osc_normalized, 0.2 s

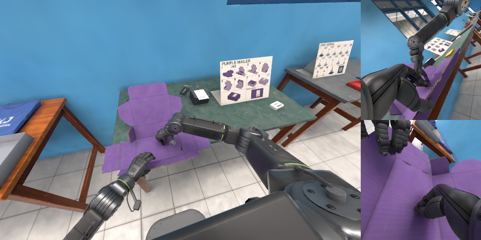R 492 -30 794, -4 -9 -99, 49 87 -10, 0, tips 10 40 103, 18 39 105, 3 42 104, -11 44 102, -23 44 92. L 376 46 843, 44 -40 -80, -60 53 -60, 43, tips 15 -8 105, 17 -64 105, 3 -64 105, -10 -63 102, -23 -65 92. Base. Camera 125 -20 1373, 65 -19 -74, -27 -96 0

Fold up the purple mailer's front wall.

[0.000, 0.000, 0.000, 0.000, 0.000, 0.000, 0.99, 0.004, 0.014, -0.007, 0.001, -0.006, -0.003, 0.000, 0.000, 0.000, 0.000, 0.000, 0.000, 0.000, 0.000, 0.000, 0.140, -0.009, 0.017, 0.144, 0.161, -0.010, 0.37, -0.003, -0.018, -0.003, 0.000, 0.000, 0.000, 0.000, 0.000, 0.000, 0.000, 0.000, 0.000, 0.000, 0.000, 0.000, 0.000, 0.000, 0.000]
